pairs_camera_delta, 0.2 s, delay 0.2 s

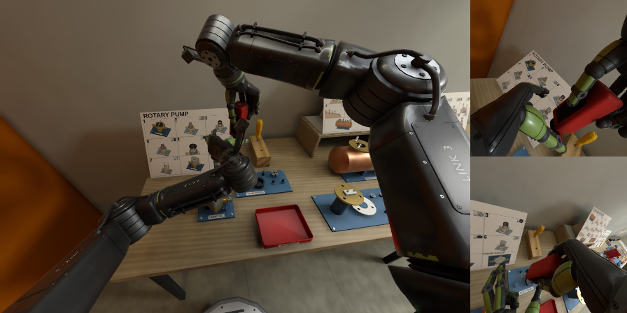R 10 -125 493, 0 76 65, 54 -55 64, 36, tips 15 21 124, 20 72 126, 4 72 126, -13 64 121, -28 87 110. L -20 -67 541, 33 -35 88, 94 23 -26, 96, tips 15 14 122, 24 -106 124, 6 -106 125, -10 -40 66, -22 -39 60. Base. Head -8 40. Camera 561, 0 -76 -65

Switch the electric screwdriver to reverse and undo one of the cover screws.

R: position x=+0 y=+0 z=-1 rotation rx=-0.1 ry=+0.1 rz=+0.0 grip=-15 thumb thumb_x=+3 thumb_y=+37 thumb_z=-14 index index_x=+1 index_y=-24 index_z=-7 middle middle_x=+0 middle_y=-15 middle_z=-5 ring ring_x=+0 ring_y=+0 ring_z=+0 little little_x=+0 little_y=+2 little_z=-1 | L: position x=-8 y=-3 z=+4 rotation rx=-0.2 ry=-1.2 rz=-0.7 grip=-4 thumb thumb_x=+0 thumb_y=-3 thumb_z=+1 middle middle_x=+0 middle_y=+0 middle_z=+0 ring ring_x=+0 ring_y=+0 ring_z=+0 little little_x=+0 little_y=+0 little_z=+0 | base forward=+0 left=+0 turn_left=+0.0
